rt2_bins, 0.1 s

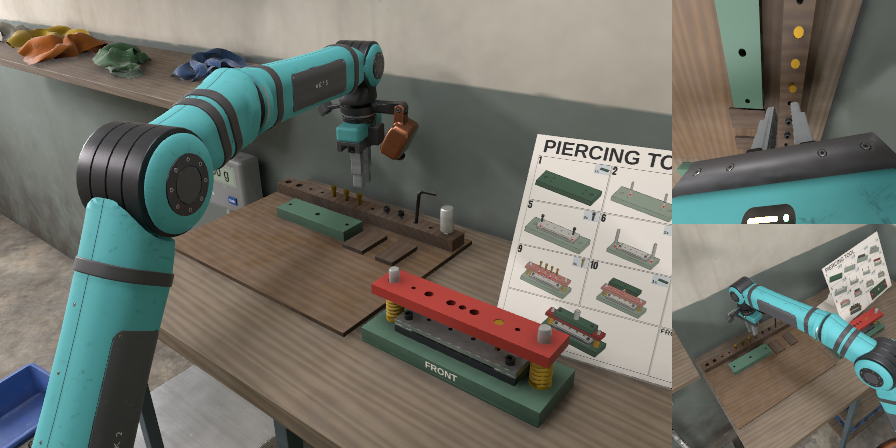R 932 -48 101, 0 0 -100, 100 -4 0, 20. Base. Camera -111 -486 572, 80 39 -45, 40 -91 -6

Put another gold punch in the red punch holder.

0 130 130 125 128 128 128 208 128 128 128
